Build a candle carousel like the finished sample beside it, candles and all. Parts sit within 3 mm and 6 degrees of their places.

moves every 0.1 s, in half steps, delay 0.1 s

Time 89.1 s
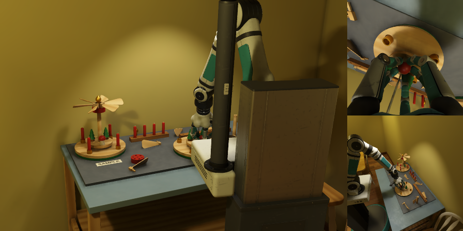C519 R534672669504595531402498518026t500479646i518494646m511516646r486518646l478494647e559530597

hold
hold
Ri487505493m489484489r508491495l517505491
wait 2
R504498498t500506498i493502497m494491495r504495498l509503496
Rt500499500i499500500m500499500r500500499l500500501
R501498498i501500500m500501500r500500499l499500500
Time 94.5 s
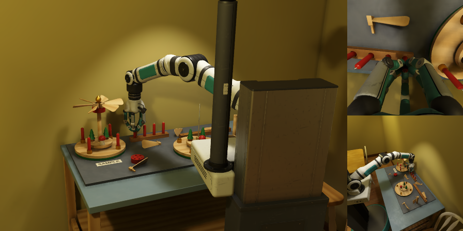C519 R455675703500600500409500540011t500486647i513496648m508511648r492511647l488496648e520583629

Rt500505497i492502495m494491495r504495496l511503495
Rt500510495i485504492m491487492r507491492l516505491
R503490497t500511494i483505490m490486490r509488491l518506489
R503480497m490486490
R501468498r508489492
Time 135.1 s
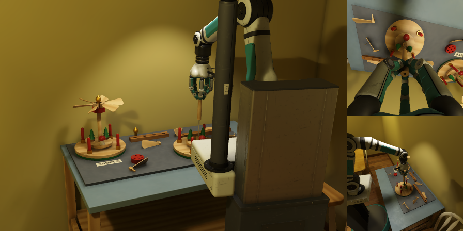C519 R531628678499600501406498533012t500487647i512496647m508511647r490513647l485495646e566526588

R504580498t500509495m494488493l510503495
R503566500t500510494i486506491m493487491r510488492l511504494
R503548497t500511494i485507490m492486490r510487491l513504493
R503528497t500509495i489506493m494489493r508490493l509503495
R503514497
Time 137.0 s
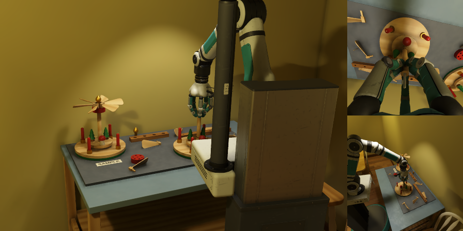C519 R531646678499600502406498533019t500484646i514495647m510514647r489516647l483495646e563529596

R501442498t500489500i512496500m507509500r494508500l488496501
R491436495498498499500t500489500i512496500m507509500r493509500l488496500
R473446488t500489500i512496500m507509500r493509500l488496500
R444480480494496498500t500489500i512496500m507510500r493510500l488496500
R416512472493496496500t500489500i512496500m507510500r493510500l488496500
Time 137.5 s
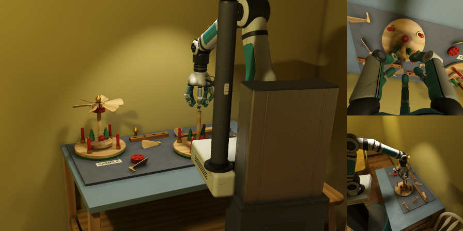C519 R528633677499600501405499532049t500467646i530490646m519526646r480527646l467489646e564527591

R402540465493494496500t500490500i510497500m506509500r494508500l491497500
R397554459494494498500t500494500r497505500
R399562455497494497500r499502500l499499500
R405566452498494499500m501501500l501500500
R407568449500494500500
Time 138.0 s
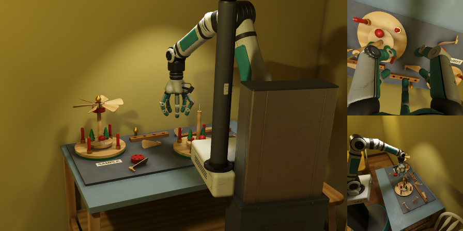C519 R502644668503600496404505527075t500455646i543486646m526537646r473537646l455485646e552532597

R408570448502494501500
R413572446503496503500
R415576445503496505500
R420578449505496507500
R429576454505496507500
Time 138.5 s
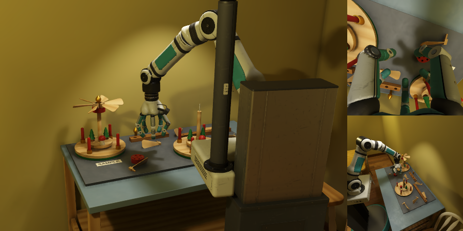C519 R477664654504600497403504522075t500454646i543486646m527537646r473537646l456486646e535540601

R447558464503496505500
R467538478502498504500
R485518490
hold
hold
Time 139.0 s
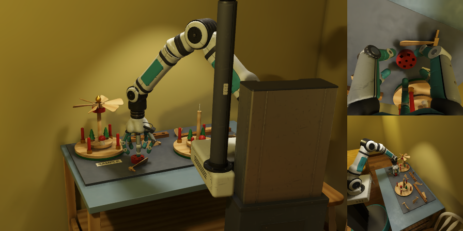C519 R464678646501600500402501520075t500454646i543486646m527537646r473537646l456486646e525547601

hold
hold
hold
R503508497t500501500i499500500m499499500r501499500l501501500
R503518497502500501500t500505500i496501500m497496500r502496500l504502500
R501528496
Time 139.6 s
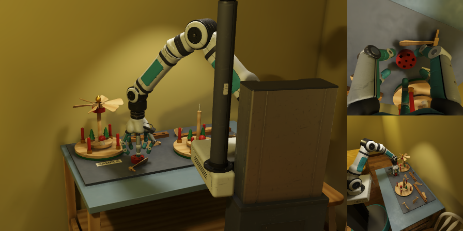C519 R464679646500600500402500520075t500454646i543486646m526537646r473537646l456486646e525547601

R500532497t500505500i496501500m497496500r502496500l504501500
R501528498t500504500i496502500m497496500r503496500l504501500
R501518498t500504500i496502500m497496500l504501500
Rt500504500i496501500m497496500r503497500l504501500
Rt500504500i496501500m497496500r503497500l504501500
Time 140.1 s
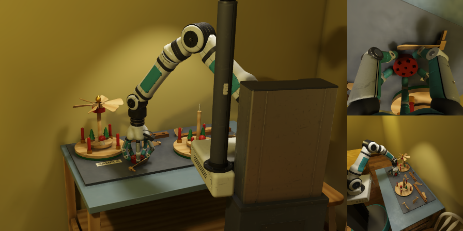C519 R463686646500600500402500520061t500462646i538488646m522531646r477532646l462488646e522551603

Rt500504500i496501500m497496500r503497500l504501500
R503498500t500499500m500499500r502496500l504501500
Rt500499500i496501500r499500500l504501500
R501496498t500501500i500501500m499498499r500499500l501500500
R501486498t500506498i494502498m495493497r504494498l506502498
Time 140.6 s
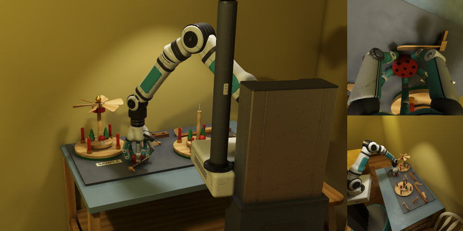C519 R463687646500600500402500520057t500463647i534489647m521529647r479529647l466489647e522551603

R501474498t500511497i489504496m491488495r508489495l512504495
R504468498t500512496i485505494m490486494r510487494l516505494
R504470498
R501480498
R501492498l514505495
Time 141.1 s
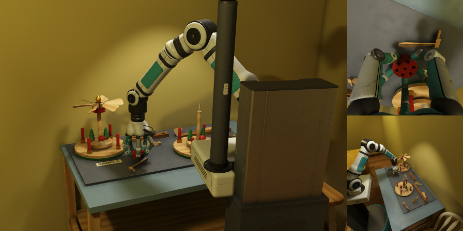C519 R463680646500600500402500520052t500466646i532490646m520528646r480528646l467489646e524548602

hold
hold
hold
R517482501
R536464504502500501500
R563440508502498504500
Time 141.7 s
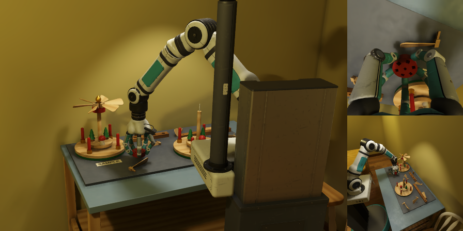C519 R465678646500600500402500520052t500466646i532490646m520528646r480528646l467489646e525547601

R585422513
R597414524
R599414530
R597414536
R595414539
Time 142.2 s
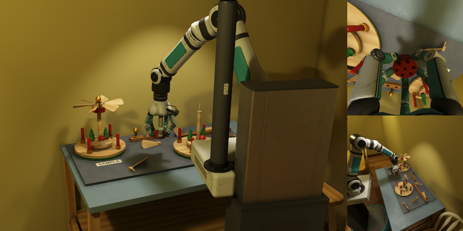C519 R489657652497600501402497519052t500466646i532490646m520528646r480528646l467489646e545533594

R592412542
R592410542501502498500
R592414545
R594422549
R592440561501500496500
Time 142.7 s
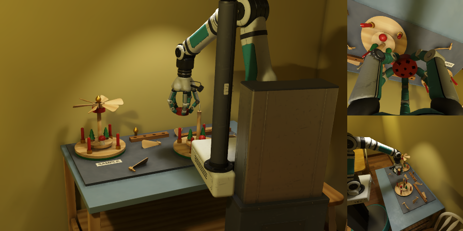C519 R513634663497600502402497520052t500466646i532490646m520528646r480528646l467489646e561526585

R586460569
R564484561498502496500
R543500546
R522502523
hold
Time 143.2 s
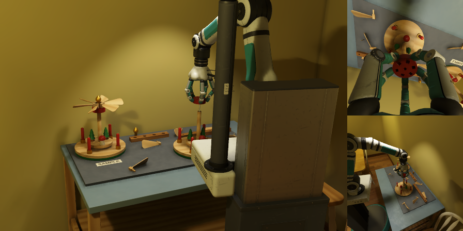C519 R530628678500600500402500521052t500466646i532490646m520528646r480528646l467489646e565526589

R503498497500500500500
hold
Rt500511496i486503495m491486494
hold
hold
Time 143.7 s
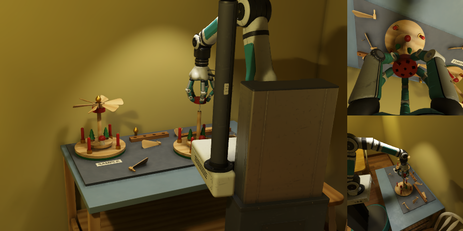C519 R531628678500600500402500521052t500466646i532489646m520527646r480528646l467489646e565526590

R501500498
R501504498
R503508500
R503510500
R503510500
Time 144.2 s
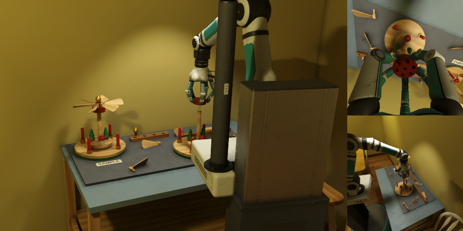C519 R531630679500600500402500521052t500466646i532489646m520527646r480528646l467489646e565527591

R503510497
R501510498
R503508500
R503508500
R501510498
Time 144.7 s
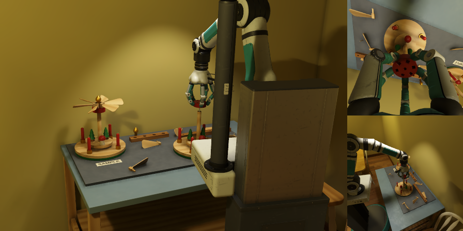C519 R531633679500600500402500521052t500466646i532489646m520527646r480528646l467489646e564527592

R501510498
R501510498
R501510498
R501510498
R503510497
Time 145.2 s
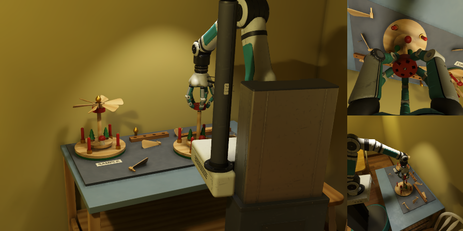C519 R531636679500600500402500521052t500465646i532489646m520527646r480528646l467489646e564528593

R504510498
R503510500i487505495r508488495
R501508498
hold
hold
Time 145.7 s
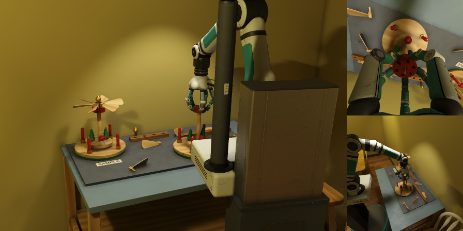C519 R531639678500600500402500521052t500466646i532489646m520527646r480528646l467489646e563528594

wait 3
Rt500508497i491503497m494491496r505492497l509503497
R503498500t500502499i498501499m499498499r501498499l502501499
Rt500499500i501500500m500501500r500501500l499500500
hold
Rt500499500i501500500m500501500r500501500l499500500
R501496498t500499500m501500500r499501500
R503490497t500496500i503499500m502503500r498503500l496499500
R503482500t500495500i505498500m503504500r497504500l495499500
R505464507m503504500l496499500
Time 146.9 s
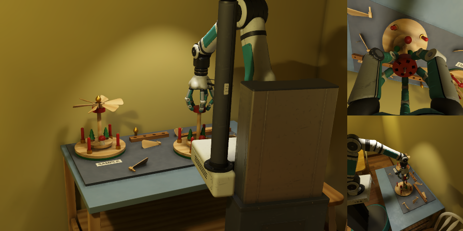C519 R530638679500600500402500521058t500462647i535489646m522529647r478530646l465488646e563528594

R506452521503496500500t500498500
R513456550504490501500
R520472579506486499500
R525506599508482499500
R525538604511480499500
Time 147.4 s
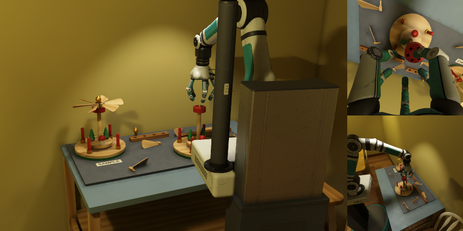C519 R533629689500600503401499515067t500458647i540487646m524533647r476533646l461487646e564529597

R525562601514480499500
R523576594516480500500
R521582590517480501500
R518582591518482500500
R520582592518482500500
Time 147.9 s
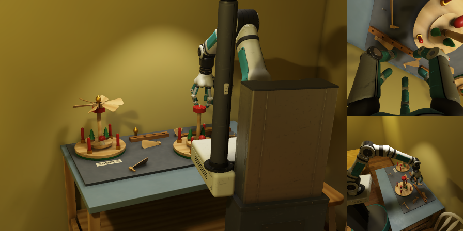C519 R539645717498599514400499496067t500458647i540487646m524533647r476533646l461487646e562541617

R522580593518482500500
R523576592521482499500
R521570585521482499500
R516556565517486498500
R511538540511492499500
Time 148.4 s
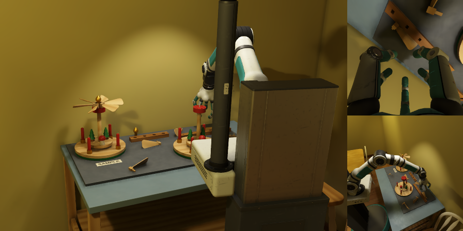C519 R544666742496596529402502479067t500458647i540487646m524533647r476533646l461487646e562558635

R504516517
R502504504
R501498498
hold
hold
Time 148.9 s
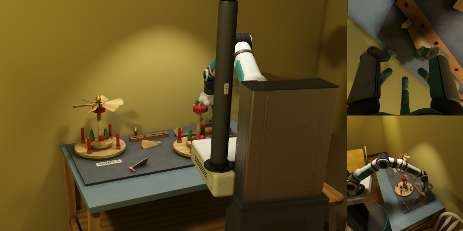C519 R545672748495594534403504476067t500458647i540487646m524533647r476533646l461487646e562563639

hold
R501510498
R501524498
R504536498
R504538498
R501530498
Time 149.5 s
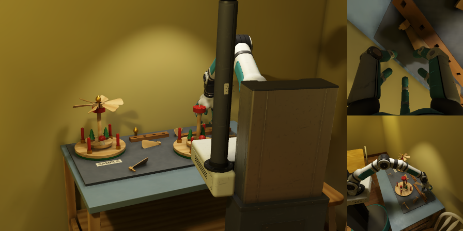C519 R545677748495594534403504476067t500458647i540487646m524533647r476533646l461487646e562565640

R500520500
R500510503
R499506504
R496502507
R494502513i501500501
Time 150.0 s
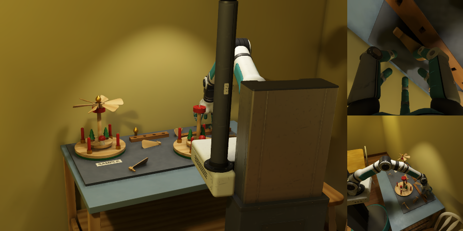C519 R545682749495594534403504476067t500458647i539487646m524533647r476533646l461487646e562569642

R493500518
R492500519
R494498516
R495498512
hold
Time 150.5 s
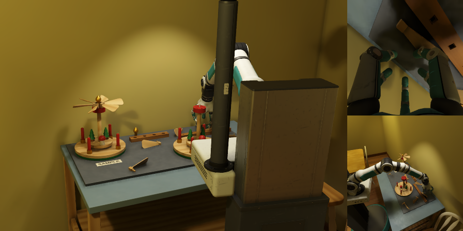C519 R543683753495594533403504476067t500458647i540487647m524533647r476533646l461487646e561573644

R500496500
hold
hold
hold
R503488497t500502500i498501500m499499500r501499500l501501500
R504476495t500505500i495502500m497496500r503496500l504502500
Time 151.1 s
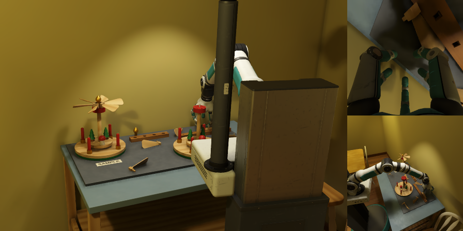C519 R542682754495594534403504476067t500458647i540487647m524533647r476533646l461487646e561574644

R510474488t500505500
R521482478t500505500i495501500m497496500r503496500l504501500
R528490469t500505500i495501500m497496500r503496500l505501500
R532498464t500501500i498500500m499499500r500499500l501500500
R528502469t500504499i494502498m496495498r503495498l506502498
